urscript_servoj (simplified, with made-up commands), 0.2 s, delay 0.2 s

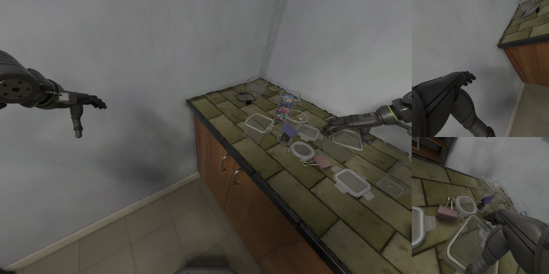R joints 106 63 -124 47 146 -77 -91, 528 -512 77, 2 -2 -100, 46 89 -1, 81, tips 12 -32 89, 18 101 99, 3 104 97, -11 101 95, -26 106 69. L joints 129 78 -113 117 80 -71 42, 487 331 194, 0 0 -100, -100 0 0, 81, tips 12 28 93, 18 -106 93, 3 -107 94, -11 -107 91, -25 -101 75. Torso joints 717. Base. Head 0 45. Camera 135 -1 480, 71 0 -71, 0 -100 0
right: servoj([1.8480, 1.1065, -2.1721, 0.8157, 2.5535, -1.3424, -1.5871])
right: rq_move(0)
right: set_thumb([0.012, -0.032, 0.089])
right: set_index([0.018, 0.101, 0.099])
right: set_middle([0.003, 0.104, 0.097])
right: set_ring([-0.011, 0.101, 0.095])
right: set_little([-0.026, 0.106, 0.069])
left: servoj([2.2434, 1.3535, -1.9670, 2.0500, 1.3995, -1.2445, 0.7281])
left: rq_move(0)
left: set_thumb([0.012, 0.028, 0.093])
left: set_index([0.018, -0.106, 0.093])
left: set_middle([0.003, -0.107, 0.094])
left: set_ring([-0.011, -0.107, 0.091])
left: set_little([-0.025, -0.101, 0.075])
set_torso([0.717])
set_base([0.000, 0.000, 0.0000])
set_head([-0.0031, 0.7825])

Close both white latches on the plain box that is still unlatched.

right: servoj([1.8882, 1.1388, -2.1869, 0.8770, 2.5032, -1.2767, -1.4978])
right: set_thumb([0.013, -0.032, 0.089])
right: set_index([0.018, 0.108, 0.091])
right: set_middle([0.004, 0.108, 0.093])
right: set_ring([-0.011, 0.109, 0.090])
right: set_little([-0.026, 0.105, 0.069])
left: servoj([2.2425, 1.3535, -1.9677, 2.0501, 1.3985, -1.2432, 0.7284])
left: set_thumb([0.013, 0.028, 0.092])
left: set_ring([-0.010, -0.107, 0.091])
left: set_little([-0.025, -0.102, 0.073])
set_base([0.000, 0.000, -0.0001])
